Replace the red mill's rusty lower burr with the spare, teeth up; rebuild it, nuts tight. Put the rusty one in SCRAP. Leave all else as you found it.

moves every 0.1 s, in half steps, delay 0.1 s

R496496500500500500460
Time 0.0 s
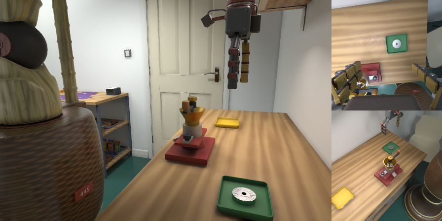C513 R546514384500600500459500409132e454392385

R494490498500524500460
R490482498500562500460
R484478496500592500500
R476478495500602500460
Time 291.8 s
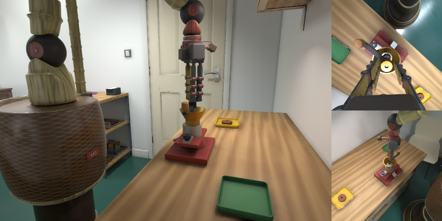C513 R523529437501600500443500582040e440394441

R498498498500372500500
R498498500500372500500
R496496500500372500500
R496496500500372500500
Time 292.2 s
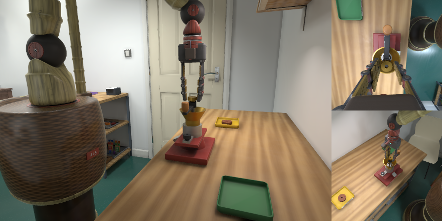C513 R523529437500600500400500495040e440394441

R496496498500372500500
R498496498500372500500
R498496498500372500500
R498496500500372500500
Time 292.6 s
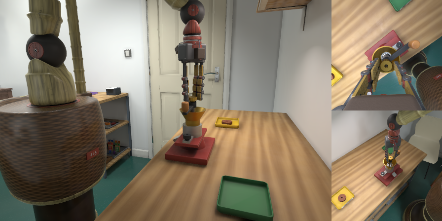C513 R523529437500600500432500426040e440394441

R496498500500372500500
R498496500500374500500
R498496498500374500500
R498496498500372500500
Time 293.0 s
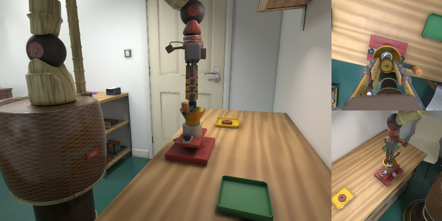C513 R523529437500600500515500401040e440394441

R496498498500372500500
R496496500500372500500
R498496500500372500500
R498496500500372500500
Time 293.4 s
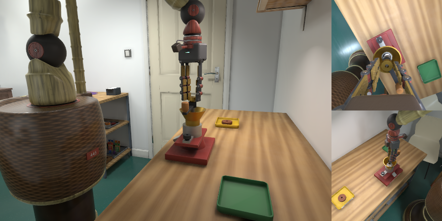C513 R523529437500600500591500460040e440394441

R498498498500372500500
R496496498500372500500
R496496498502372500500
R496496500502380500480
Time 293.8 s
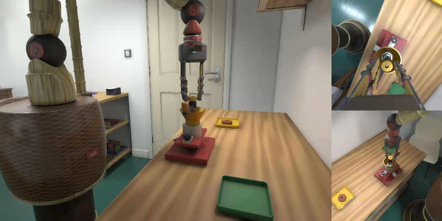C513 R523529437500600500589500546040e440394441

R498496500500422498500
R498496500500468498500
hold
hold
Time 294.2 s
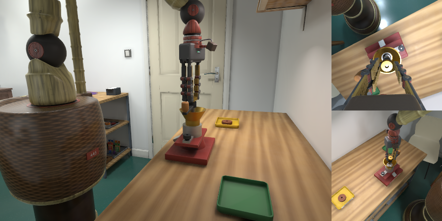C513 R523528437501600500568499574038e440394441

hold
hold
hold
hold
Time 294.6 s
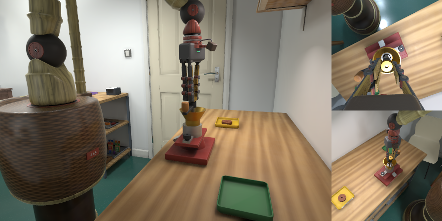C513 R523528437501600500568499573031e440394441

hold
hold
hold
R496498498500550500500
